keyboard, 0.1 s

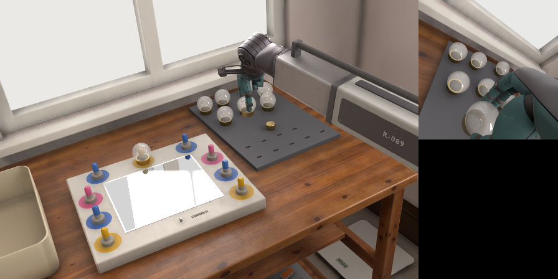R 45 664 1222, 1 100 0, -10 0 100, 44, tips 15 15 122, 24 74 123, 5 74 123, -8 29 64, -17 31 57. Base. Camera 1566, -5 54 84, 100 10 0

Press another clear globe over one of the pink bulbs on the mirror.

> a19 r1 s14 q3 x15
